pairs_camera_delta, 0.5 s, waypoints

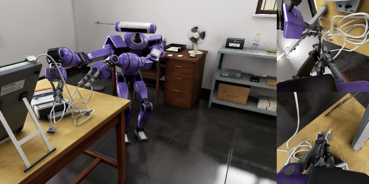R -420 39 1044, 12 98 -17, -99 10 -12, 0. L -294 -41 1114, -53 63 -57, 18 74 65, 4. Camera 1376, 1 -92 -40

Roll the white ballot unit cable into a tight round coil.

R: position x=+0 y=+0 z=+0 grip=+1 | L: position x=+8 y=+30 z=+17 rotation rx=+1.8 ry=+1.4 rz=-1.0 grip=+2
